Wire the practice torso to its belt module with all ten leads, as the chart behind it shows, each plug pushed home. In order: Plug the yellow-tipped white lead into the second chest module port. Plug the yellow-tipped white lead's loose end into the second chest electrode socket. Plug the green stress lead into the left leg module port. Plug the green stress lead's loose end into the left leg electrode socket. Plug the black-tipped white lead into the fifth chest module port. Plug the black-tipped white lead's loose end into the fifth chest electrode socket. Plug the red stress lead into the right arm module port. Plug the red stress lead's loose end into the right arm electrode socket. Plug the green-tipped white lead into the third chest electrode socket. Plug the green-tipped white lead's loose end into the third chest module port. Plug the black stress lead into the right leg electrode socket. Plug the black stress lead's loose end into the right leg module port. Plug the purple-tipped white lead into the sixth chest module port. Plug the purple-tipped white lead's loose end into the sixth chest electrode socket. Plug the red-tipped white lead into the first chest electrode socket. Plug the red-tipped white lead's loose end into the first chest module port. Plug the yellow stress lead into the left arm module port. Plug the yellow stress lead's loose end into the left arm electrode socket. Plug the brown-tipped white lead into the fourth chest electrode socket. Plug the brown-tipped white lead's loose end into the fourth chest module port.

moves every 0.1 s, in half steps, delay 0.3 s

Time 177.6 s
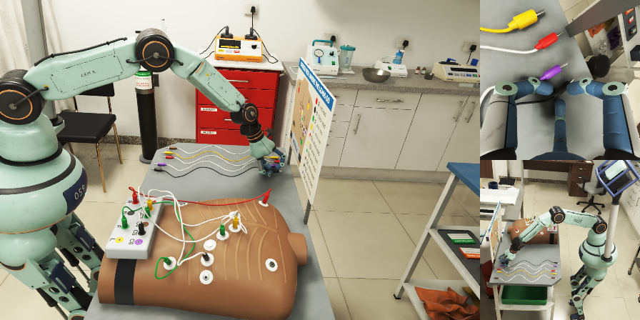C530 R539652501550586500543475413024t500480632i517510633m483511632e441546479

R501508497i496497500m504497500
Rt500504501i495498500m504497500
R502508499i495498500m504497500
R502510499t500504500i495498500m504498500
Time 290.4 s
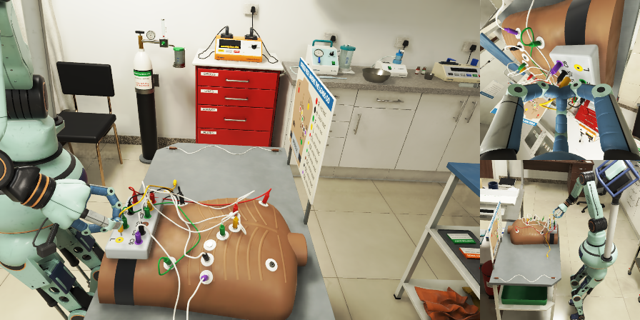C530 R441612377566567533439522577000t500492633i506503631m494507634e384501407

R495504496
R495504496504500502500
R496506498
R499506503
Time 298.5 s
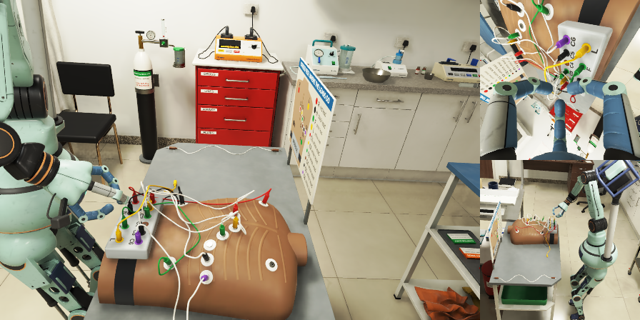C530 R439605387559570539421540546025t500479633i518510633m482510632e383496416

R508498544475450482500
R507500542475450482500
R508502540477452481500
R510504539478450480500
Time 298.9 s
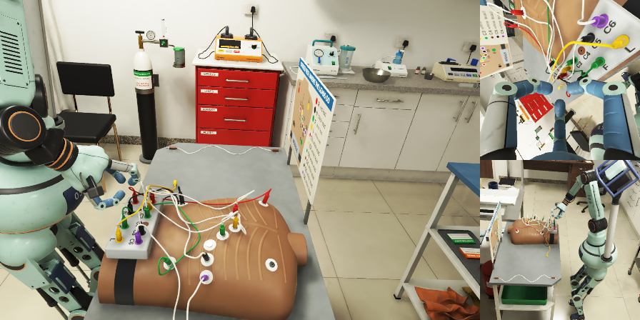C530 R441603397552573545417556504025t500479633i518510633m482510632e384493422

R510504539478450480500
R509506537478450480500
R507506538480450479500
R509506537480450479500
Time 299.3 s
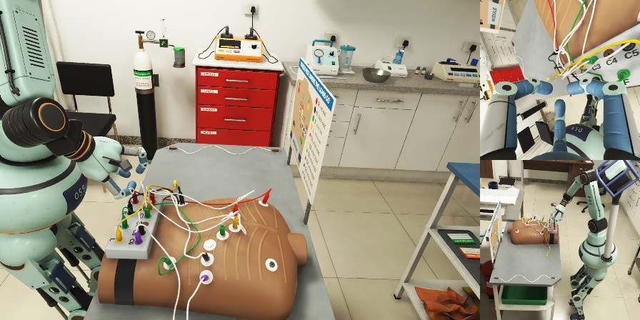C530 R443604407544575550432564464025t500479633i518510633m482510632e386492426

R508508535482450478500
R508508535484448477500
R509510534484448477500
R509510534484450477500
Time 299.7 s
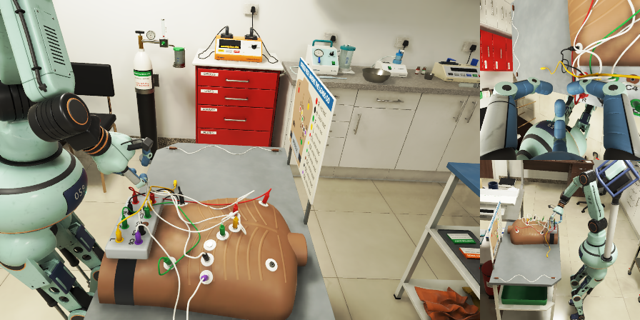C530 R444605415536577552462563432025t500479633i518510633m482510632e387492429

R508510535484450477500
R508512535485450476500
R507514534488448477500
R508514532488448477500
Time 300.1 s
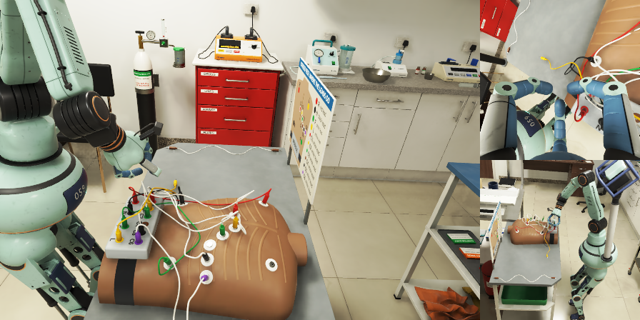C530 R446607423528579555503556417025t500479633i518510633m482510632e390492431

R509514534488448477500
R508514535488448477500
R507516534490448476500
R508518532491448475500
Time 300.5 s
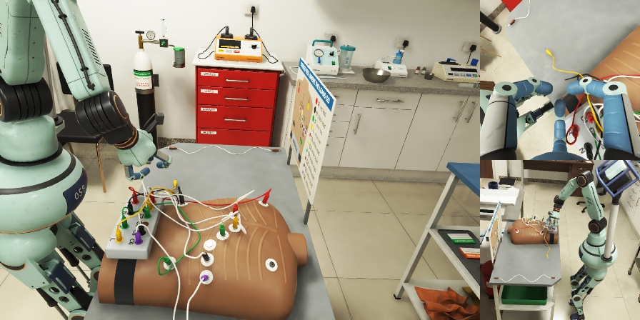C530 R448610430520581555544543421025t500479633i518510633m482510632e393493433

R508520532492448476500
R508520535492446476500
R508522535492448476500
R508524535494448475500
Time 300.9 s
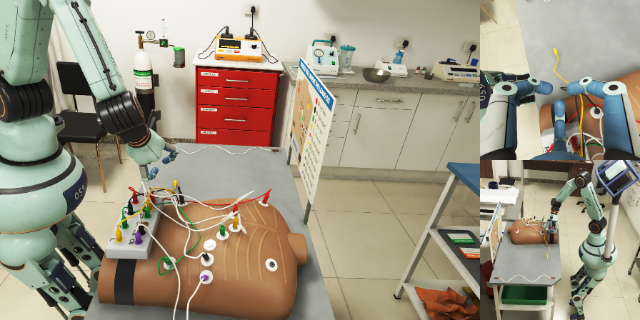C530 R449614438513583555578526444025t500479633i518510633m482510632e397494435

R508524535495448477500
R508526535495448477500
R508530535497448476500
R509534537497446476500
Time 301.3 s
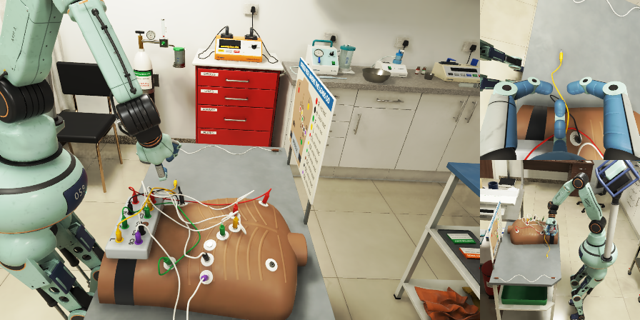C530 R451619446505584554598507479025t500479633i518510633m482510632e402497437

R508538540497446476500
R506544541499448475500
R506552541499456479500
R508558540499462484500
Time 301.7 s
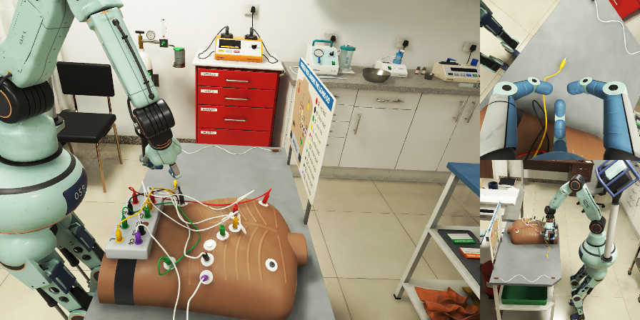C530 R453626454498585552597490520025t500479633i518510633m482510632e408500439

R507556534501478490500
R504550526
R500540519
R499530510
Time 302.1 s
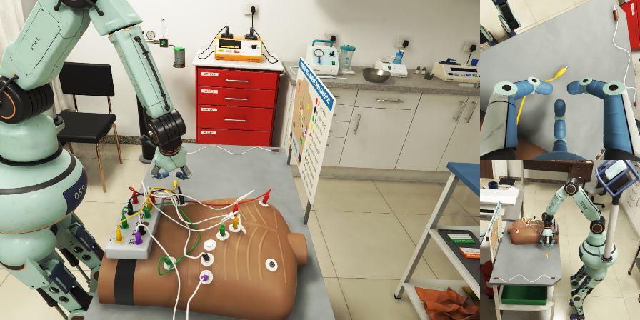C530 R454637463493587550582476552025t500479633i518510633m482510632e417507443

R499516506
hold
hold
hold
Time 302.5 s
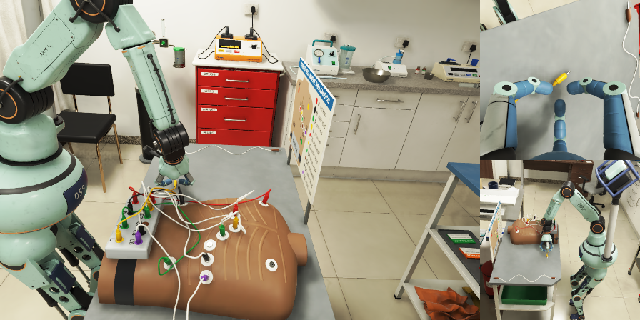C530 R454646467493586550580475555025t500479633i518510633m482510632e424513444

hold
R499508506
R498518513498500501500
R498522513
R499522510
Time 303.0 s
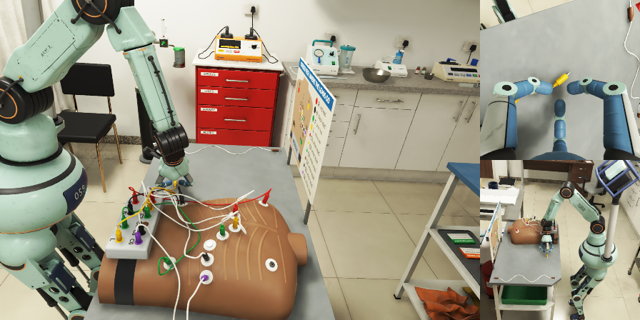C530 R454647467494586550580475554025t500479633i518510633m482510632e424513444

R499520506
R499514503
R501508502
hold
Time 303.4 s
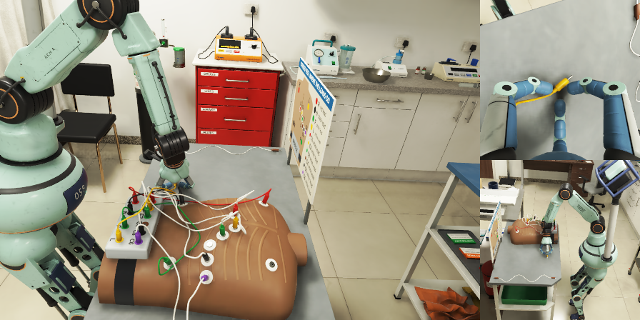C530 R454651470493587549580475554025t500479633i518510633m482510632e427516445

hold
R501504502t500505501i495498500m503498501
R499506503
Rt500504501m503498501
R501508502t500504501i496497500m503497501
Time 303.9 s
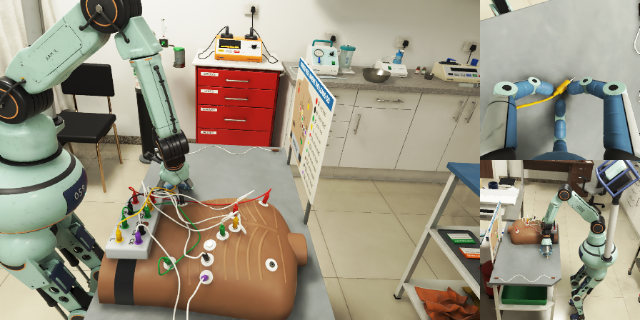C530 R454653470493587549580476554025t500480632i518510633m483510632e428517445

Rt500504500i495497500m504497500
R500510500t500501500
R501510502t500498500i499501500m504497500
Rm504497500
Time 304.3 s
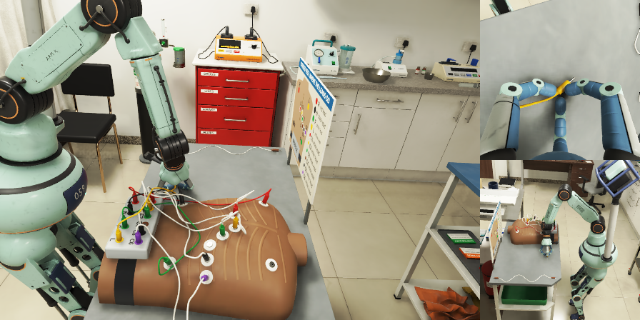C530 R454653470493587549580476555015t500486632i515508633m487508632e428517445

Rm504497500
Rt500500501i498500499m500499499
Rt500502499i495498498m503498497
Rt500503499i494498497
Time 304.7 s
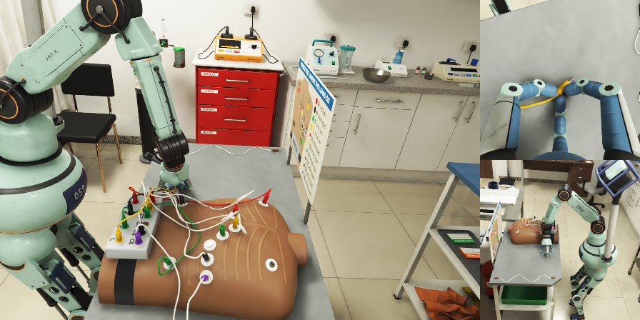C530 R454653470493587549580475554011t500486632i515508632m492506633e428518445

R501506502m503497497
R501498502i496498499
R501488502i498499500
R500480500t500503499m504497498
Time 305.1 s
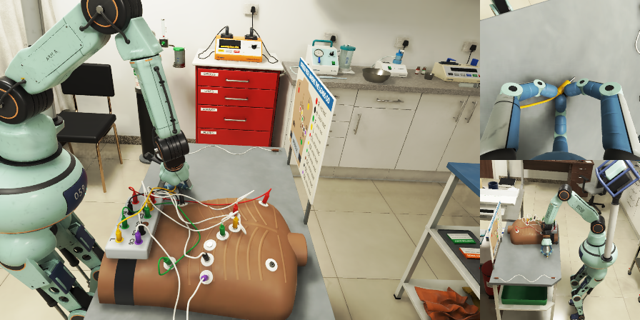C530 R454653470493587549580476554010t500487631i514507631m492506632e428518445

R499476498i497498499m504497497
R500476500i498499499m504497498
R500476500i498499499
R500482500t500503498i497499499m505496496
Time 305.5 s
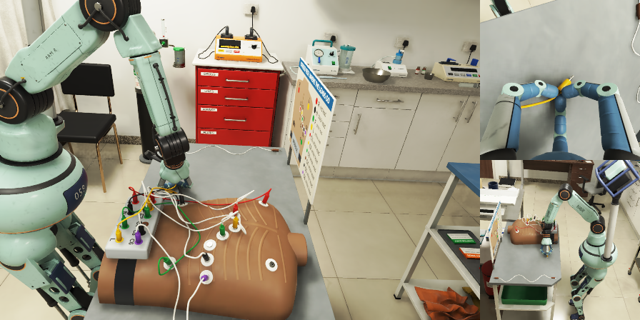C530 R454651470493587549580475555005t500488631i510506630m493505631e427516445

R500486500t500503499i499499500m504496497
Ri498499500
Rt500504498i498499499m506495496
Rt500504498i498499499m505496496
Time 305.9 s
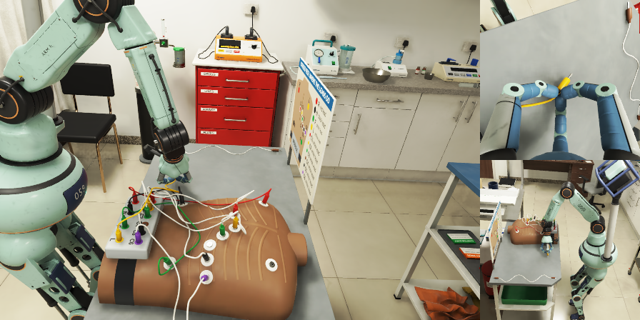C530 R454646470493587549580475554003t500489631i509505630m494505632e424512446

Ri499500500
Ri498499499m505495496
Rt500505498i497498499m506494495
Rt500505497i496498497m507494494
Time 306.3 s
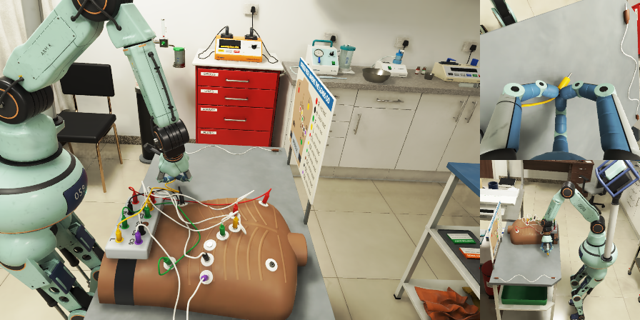C530 R454645470493587549580475554002t500489632i508504630m494505633e423512446

Rt500506497
R500496500t500504498i498500499m505495496
R500478500
R500456500
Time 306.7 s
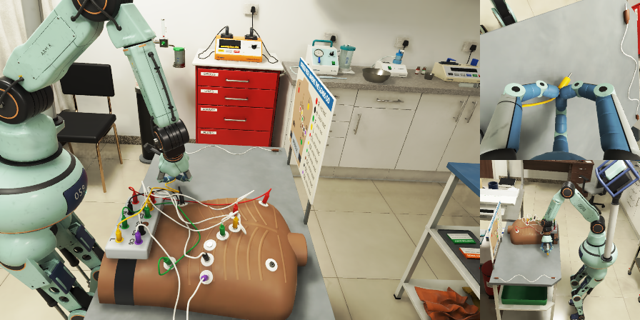C530 R454645470493587549580475554002t500490632i508504630m494506633e423512446

R501436497497500499500
R502422496496498498500
R504410495496496498500i497499499m506494495
R506400491495494496500t500505497i496499498m507493494
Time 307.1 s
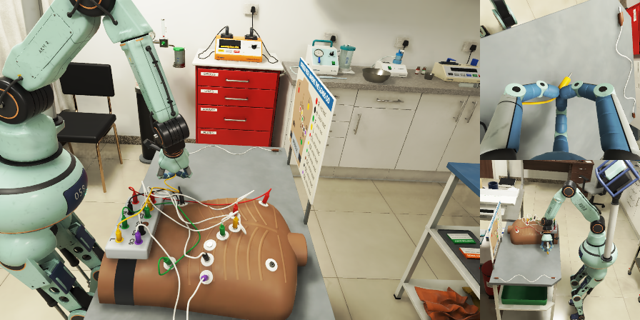C530 R454640470493587549580475554002t500490632i508504630m494506633e420508446

R509392488492494495500i495498497m508493493
R512394485492494495500t500507496i494497496m509492492
R515396482491492494500t500507495i493497495m510491491
R517398478491492494500t500508495i492497495m511491490
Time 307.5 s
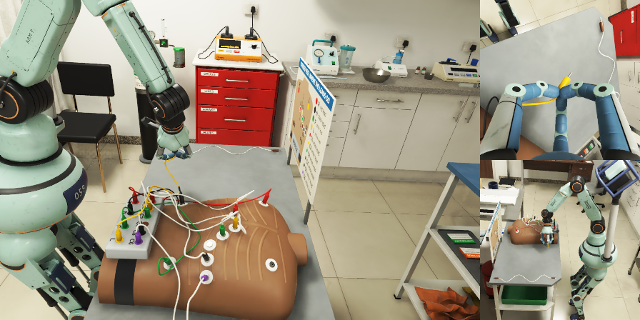C530 R455621469495589546578475557001t500490632i507503630m494506633e405497449

R521400473490492495500
R523400469489492493500
R527402464489490490500m512490490
R530408461489490490500
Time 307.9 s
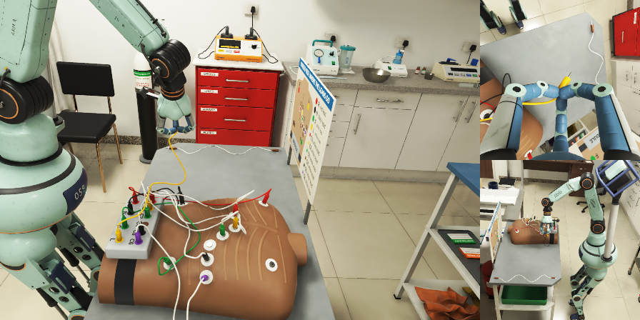C530 R458597465497592540574475563001t500491632i507503630m494506633e390489451

R535408455488490491500
R539414450488490491500
R542422443488490491500
R547428438488490491500
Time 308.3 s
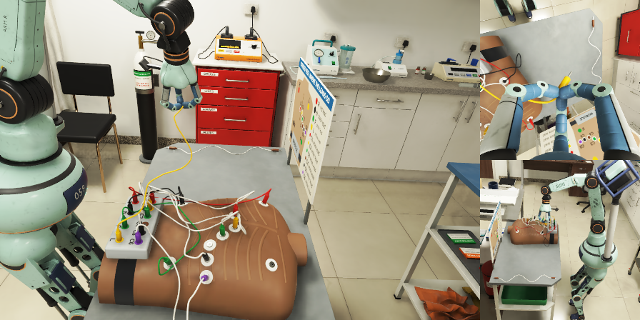C530 R464576457501595531568476569001t500491633i507503630m495506634e382487452

R551436433488490491500
R554446427486490490500
R558458422486490490500
R562468417486490490500
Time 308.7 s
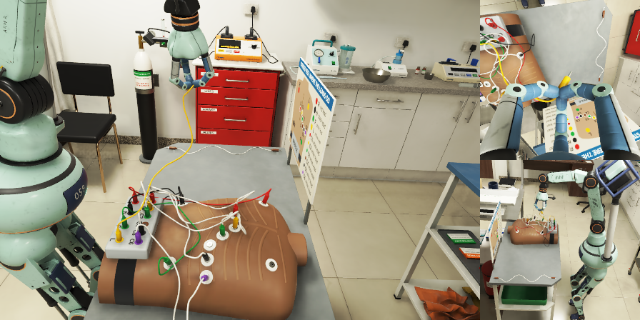C530 R473557444506597522561479577000t500491633i507503631m495506634e385487450

R565482415486490490500
R565494415485490488500
R565508415485490488500
R564520413486490490500
